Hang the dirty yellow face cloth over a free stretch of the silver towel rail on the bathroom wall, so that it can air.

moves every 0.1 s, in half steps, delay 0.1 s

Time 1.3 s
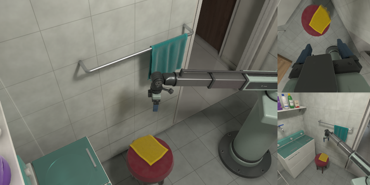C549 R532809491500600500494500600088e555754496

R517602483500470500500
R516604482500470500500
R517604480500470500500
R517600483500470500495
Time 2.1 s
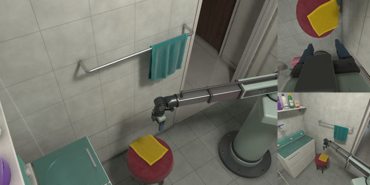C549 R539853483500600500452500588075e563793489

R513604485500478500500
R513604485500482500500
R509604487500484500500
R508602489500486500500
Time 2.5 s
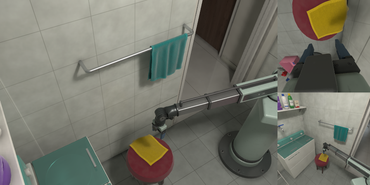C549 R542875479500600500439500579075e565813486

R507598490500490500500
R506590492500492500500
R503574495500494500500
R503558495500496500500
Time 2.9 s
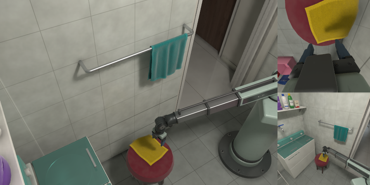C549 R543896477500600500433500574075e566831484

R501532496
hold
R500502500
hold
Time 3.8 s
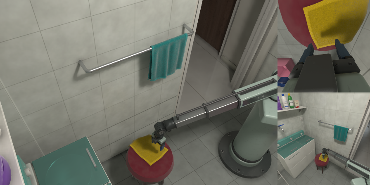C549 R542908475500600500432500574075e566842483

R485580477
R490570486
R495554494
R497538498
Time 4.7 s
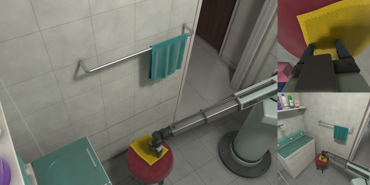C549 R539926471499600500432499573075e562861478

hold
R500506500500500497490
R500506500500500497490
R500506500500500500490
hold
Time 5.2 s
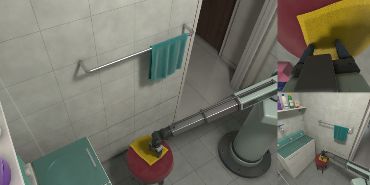C549 R539926471500600500432500573075e562861478

hold
R500506500498500499490
hold
hold
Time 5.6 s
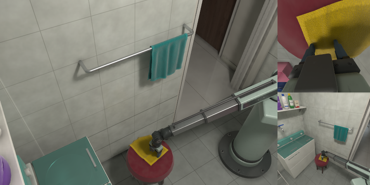C549 R539926471499600500432500573065e562861478

hold
R500508500501500498504
hold
hold
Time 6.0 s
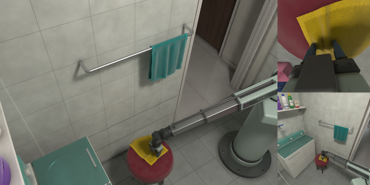C549 R539926471499600501432499573058e562861478

R500508500498500499492
hold
hold
hold
hold
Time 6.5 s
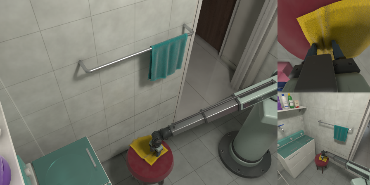C549 R539926471500600500432500573050e562861478

hold
R501508498500500500492
hold
R500508500
hold
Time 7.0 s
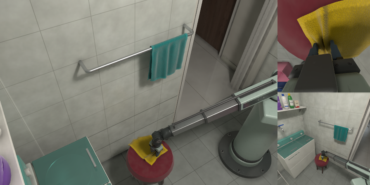C549 R539926471499600500431499573043e562861478

R500508500498500499490
R500508500500500500490
hold
hold
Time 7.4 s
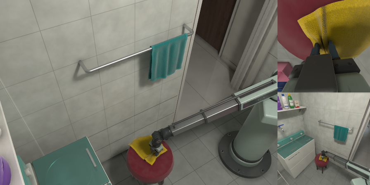C549 R539926471499600500431499573033e562861478

R500508500498502499493
hold
hold
hold
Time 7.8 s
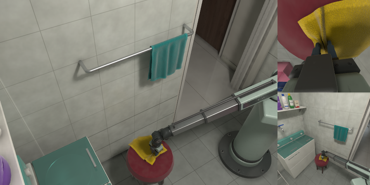C549 R539926471500600500432500573027e562861478

R500508500500500500491
hold
hold
hold
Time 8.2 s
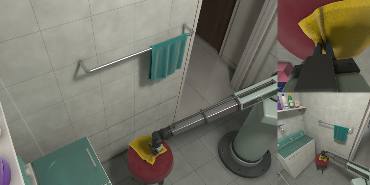C549 R539926471499600500432500573018e562861478

R500508500501500498491
R500508500501500498491
R499508502500500500495
R499510502500500500495
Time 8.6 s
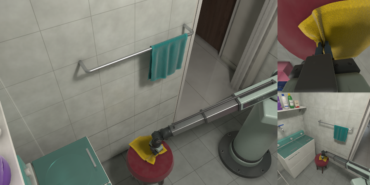C549 R539926471500600500432500573008e562861478

R499510502
hold
R499506502
R499490502
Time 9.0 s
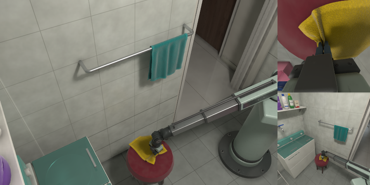C549 R539926471500600500432500573008e561861478

R499468502
R499438502502500501500
R497414500
R496396499504500505500
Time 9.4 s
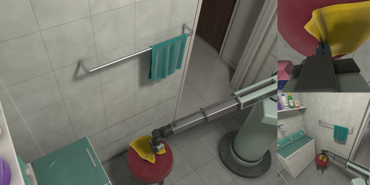C549 R539917471500600501432499573007e562855478

R493390500507502507500
R488386499511502508500
R481386499515502510500
R478388499520504514500
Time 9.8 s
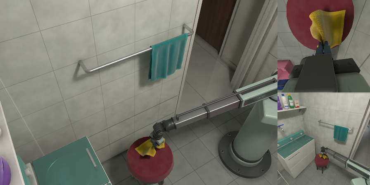C549 R537893471495600507433491574007e563834475

R477386498524504517500
R474386499526504518500
R471390499525504520500
R470386498528504522500
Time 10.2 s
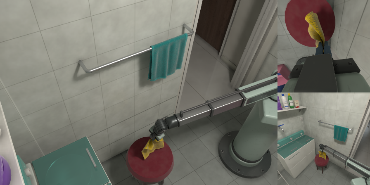C549 R531869471483596524437471572007e564814467

R471388499529504521500
R472388498529506521500
R471386499529506521500
R470386498528504522500
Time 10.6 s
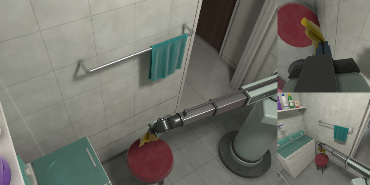C549 R525844470470585544446447566007e565797457

R471384496528504522500
R472384498528506520500
R472384498529506521500
R472380498528504522500
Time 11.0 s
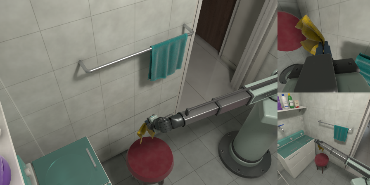C549 R519819470461569561458428555007e564783447

R472384498529504521500
R472382498529506521500
R473386496529504521500
R476386495527504521500
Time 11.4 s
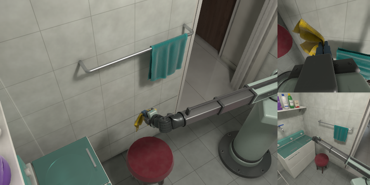C549 R513794469454548575472412539007e562770439

R476398495525504520500
R481418496521504515500
R487438498516502512500
R494466498
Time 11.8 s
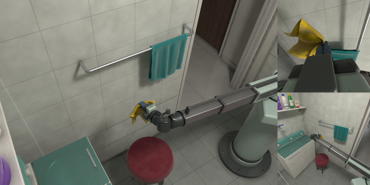C549 R509773468451530582484405525007e559761433

hold
R500502500502500501500
hold
hold
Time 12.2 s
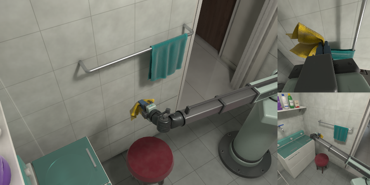C549 R509771468451527583486404523007e558759432

hold
R500500500
hold
hold
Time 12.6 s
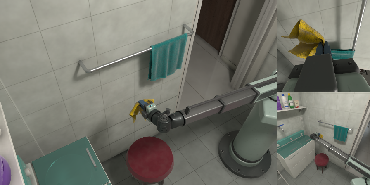C549 R509771468451527583486404523007e558760432

hold
hold
hold
hold
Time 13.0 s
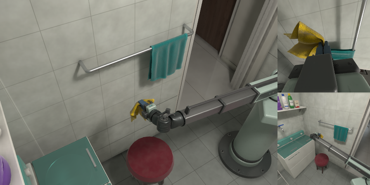C549 R509771468451527583486404523007e558760432

hold
hold
hold
hold
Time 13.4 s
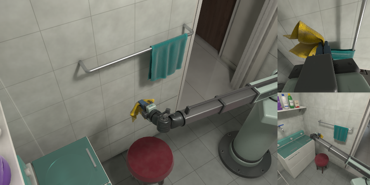C549 R509771468451527583486404523007e558760432

hold
hold
hold
hold
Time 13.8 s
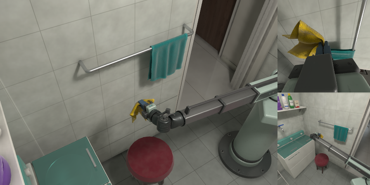C549 R509771468451527583486404523007e558760432

hold
hold
hold
hold
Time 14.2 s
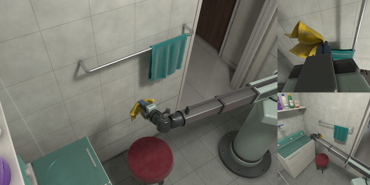C549 R509771468451527583486404523007e558760432

hold
hold
hold
hold
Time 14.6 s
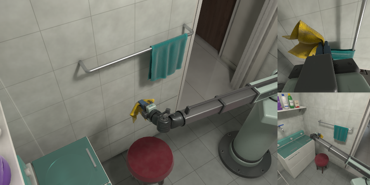C549 R509771468451527583486404523007e558760432

hold
hold
hold
hold
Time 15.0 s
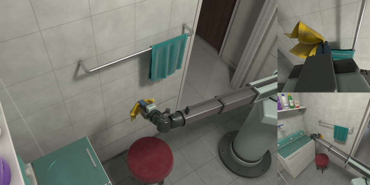C549 R509771468451527583486404523007e558760432

hold
hold
hold
hold
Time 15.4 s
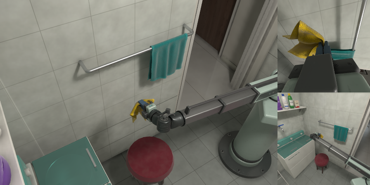C549 R509771468451527583486404523007e558760432

R497474505503500502500
R495444511
R492418514505500503500
R491406516507500505500
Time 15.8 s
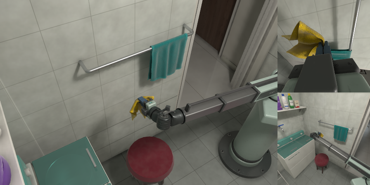C549 R508763469451525583487403521007e558755433

R491398520507500505500
R491392520507500505500
R491394520507500505500
R492394519507500505500
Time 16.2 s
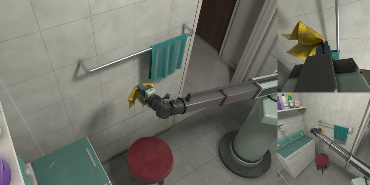C549 R506741473450520584490402517007e556738436

R492392519507500505500
R490392517508500506500
R489392519509500504500
R488392521508500503500
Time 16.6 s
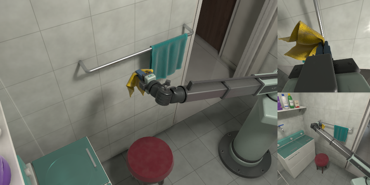C549 R504719477449515585492401513007e554720439

R488392524507500505500
R486398527507500505500
R481398533
R477404540503500502500
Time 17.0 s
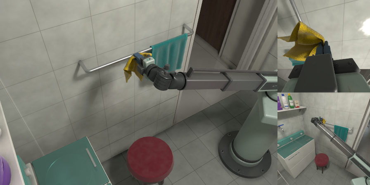C549 R501696483449510586494401509007e551702443

R470414552503500502500
R464424561
R460440567
R456450572
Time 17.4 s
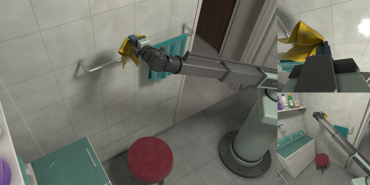C549 R494678494449509586495400508007e545686452

R456468572502500501500
R455482574
R456492572
R455496574
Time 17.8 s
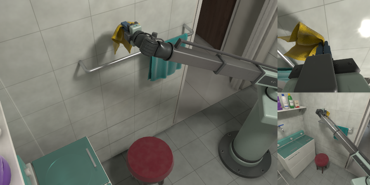C549 R485672510449509586495400507007e536679466

R459498569
R466500559
R475500546
R482502529
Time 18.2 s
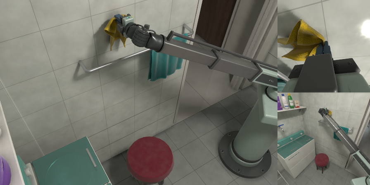C549 R477672524449509586495400507007e528678479

R490516515497500500500
R497536505492500497500
R502556501490500493500
R503570500487500491500
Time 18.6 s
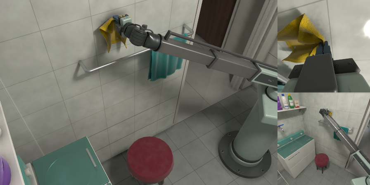C549 R475677527450513585494401511007e526680483

R502580497483500490500
R505582493481500489500
R509586484479500488500
R514588473478500487500
